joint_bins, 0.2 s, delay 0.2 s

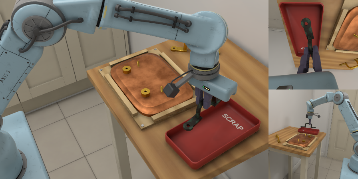R joints 29 34 6 77 -27 82 -65, 576 -249 108, 0 0 -100, -32 95 0, 10. Torso joints 374. Camera 198 -744 709, 29 69 -67, 89 -45 -8

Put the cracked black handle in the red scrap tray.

127 130 125 128 130 127 137 0 128
